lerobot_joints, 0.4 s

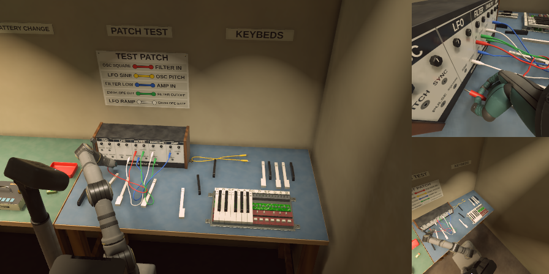R joints -30 35 -1 65 -36 67 149, 608 195 49, 61 27 -75, 0 -94 -34, 0, tips 15 29 90, 16 45 91, 6 38 52. Torso joints 378. Base. Camera -794 -384 1244, 81 6 -58, 7 -100 0
{"j1.pos": -30.4, "j2.pos": 35.5, "j3.pos": -0.6, "j4.pos": 65.1, "j5.pos": -36.0, "j6.pos": 67.3, "j7.pos": 149.4, "grip.pos": 0, "thumb_x.pos": 14.6, "thumb_y.pos": 29.3, "thumb_z.pos": 90.3, "index_x.pos": 15.7, "index_y.pos": 45.3, "index_z.pos": 91.4, "middle_x.pos": 5.7, "middle_y.pos": 38.1, "middle_z.pos": 52.1, "t1.pos": 377.7, "forward.pos": 0.0, "left.pos": 0.0, "turn_left.pos": 0.0}

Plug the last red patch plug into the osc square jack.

{"j1.pos": -30.0, "j2.pos": 37.3, "j3.pos": -0.7, "j4.pos": 63.0, "j5.pos": -35.9, "j6.pos": 67.0, "j7.pos": 148.9, "grip.pos": 0, "thumb_x.pos": 17.6, "thumb_y.pos": 43.3, "thumb_z.pos": 83.4, "index_x.pos": 18.7, "index_y.pos": 32.3, "index_z.pos": 82.4, "middle_x.pos": 5.7, "middle_y.pos": 38.4, "middle_z.pos": 51.9, "t1.pos": 377.8, "forward.pos": 0.0, "left.pos": 0.0, "turn_left.pos": 0.0}
